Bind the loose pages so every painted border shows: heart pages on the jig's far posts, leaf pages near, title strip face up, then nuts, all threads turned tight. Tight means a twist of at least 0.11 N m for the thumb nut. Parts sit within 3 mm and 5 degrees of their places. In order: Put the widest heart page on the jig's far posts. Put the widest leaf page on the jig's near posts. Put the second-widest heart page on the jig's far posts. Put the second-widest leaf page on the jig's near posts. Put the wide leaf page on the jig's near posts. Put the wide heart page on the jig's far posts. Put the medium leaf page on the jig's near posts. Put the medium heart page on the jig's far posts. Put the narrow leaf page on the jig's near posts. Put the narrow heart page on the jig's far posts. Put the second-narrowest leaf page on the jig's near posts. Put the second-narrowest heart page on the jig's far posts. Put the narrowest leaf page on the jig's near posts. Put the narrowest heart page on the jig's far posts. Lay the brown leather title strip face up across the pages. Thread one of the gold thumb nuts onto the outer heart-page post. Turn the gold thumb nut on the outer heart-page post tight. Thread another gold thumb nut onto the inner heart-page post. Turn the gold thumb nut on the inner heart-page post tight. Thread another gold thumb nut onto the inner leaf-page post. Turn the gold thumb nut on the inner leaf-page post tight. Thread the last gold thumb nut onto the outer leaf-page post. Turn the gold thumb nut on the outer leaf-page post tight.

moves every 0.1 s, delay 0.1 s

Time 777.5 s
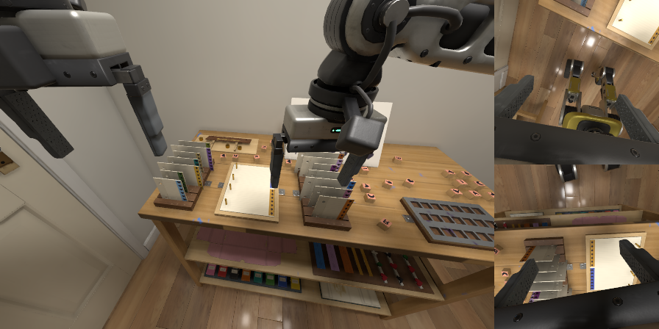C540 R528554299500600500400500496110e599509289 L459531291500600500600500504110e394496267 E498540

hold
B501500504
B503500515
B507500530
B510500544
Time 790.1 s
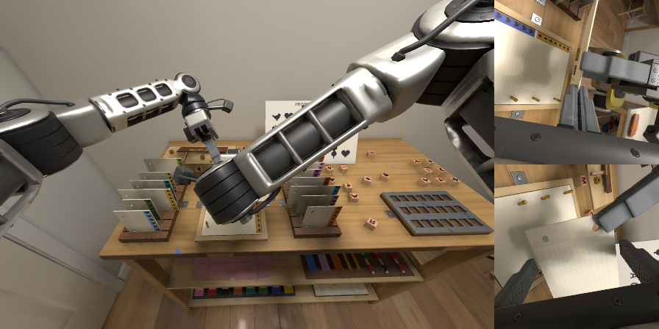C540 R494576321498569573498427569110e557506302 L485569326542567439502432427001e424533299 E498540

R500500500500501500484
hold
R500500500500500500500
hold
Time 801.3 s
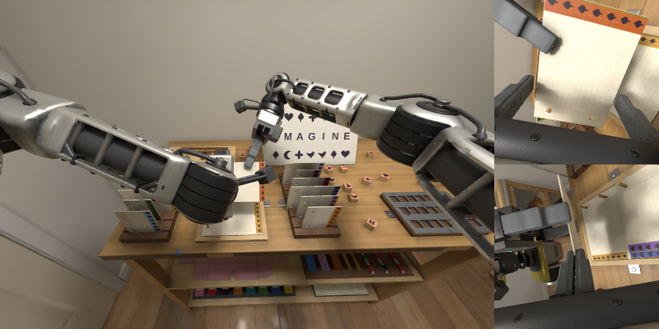C540 R501569327461567437498568573001e568533306 L489577321498569573501573431110e422520297 E498540

L500500500500500500484
hold
hold
hold
R500500500500500500519
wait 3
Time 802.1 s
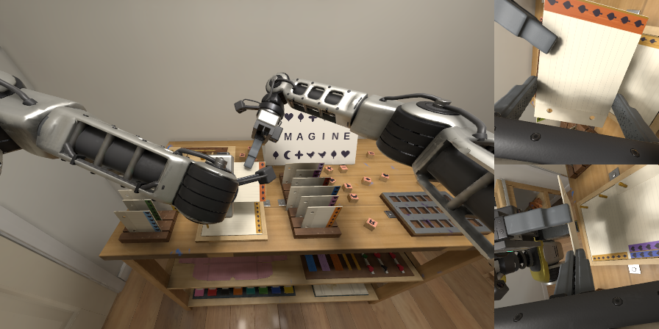C540 R501569327461567437498568573001e568533306 L489577321498569573501573431099e422520297 E498540

hold
hold
R506497503
R516491509
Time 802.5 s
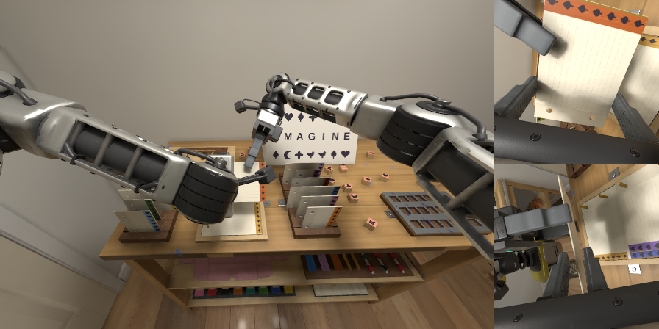C540 R501569327461567437498568573020e568533306 L489577321498569573501573431099e422520297 E498540

R527487513502500500500 L499502499497500500500
R536487513506500500500 L498506498493500500500
R538493507510500500500e534489491 L497510497488500499500
R534502497514500500500e545489485 L497513495483500499500
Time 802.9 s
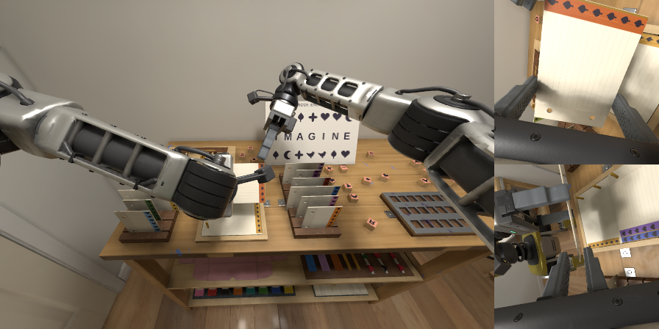C540 R510565331461568438498566575020e574530305 L488577321498571570501570429099e421521297 E498540

R531509491517500500500 L497515494481500499500
R530510490518500501500 L496515494481499500500
R529509491518500501500 L496514494481499500500
R529509490517499500500 L496514493481500499500
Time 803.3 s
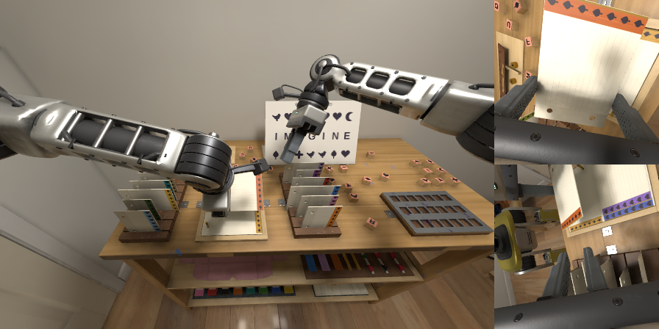C540 R527567329460582458498545590020e594527296 L486584318498588547502547412099e416523296 E498540

R529509490517499500500 L496514493481500499500
R529509491517500501500 L495513494481500499500
R531510491517500501500 L496514494482500499500e499509500
R533511491517500500500 L496516493483500500500e501510501
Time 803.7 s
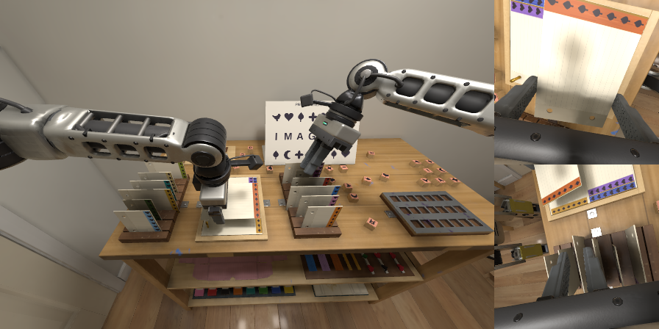C540 R540571325460590482497519598020e611527283 L485590315500598519503519402099e414527295 E498540

R532512493513500500500 L497516494486500500500e501508501
R527512497506500500500 L498513498e502508501
R518509500 L499508500e500504500
R508505500
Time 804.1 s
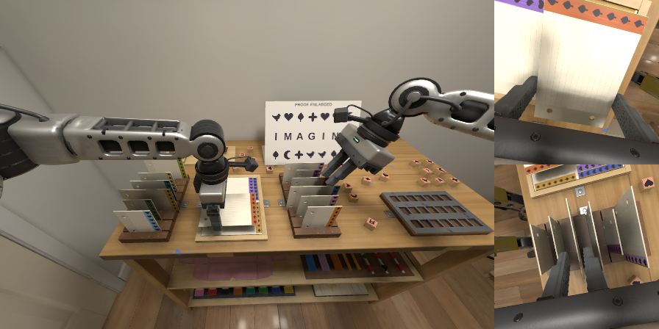C540 R553576322459591499497500600020e622530268 L483597313500600500503500400099e414531295 E498540

L500500500
hold
hold
R500503500 L500502500
R500507500 L500503500
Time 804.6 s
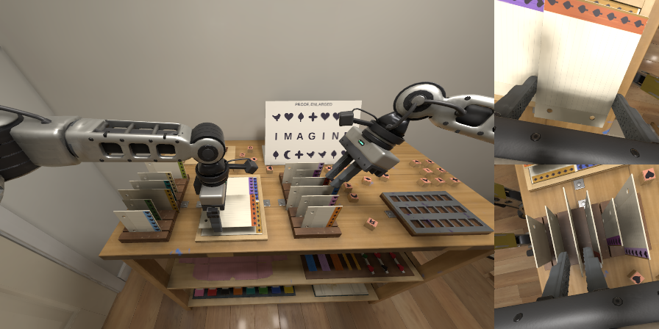C540 R555577322459591499497500600020e623530267 L483597313500600500503500400099e414531295 E498540

R500510500 L500504500499501500500
R500511500 L500504500
R500511499 L500507500
R500510498 L500511500
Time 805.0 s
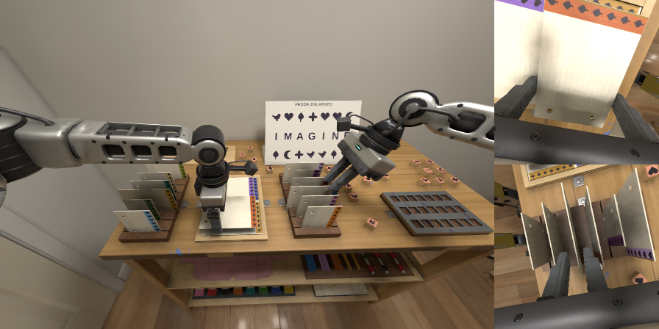C540 R555581322460591499497500600020e623532267 L483599313500600499502499400099e414532295 E498540

R500507498 L500512500
R500505498 L500510501
R500502498 L500506500
hold
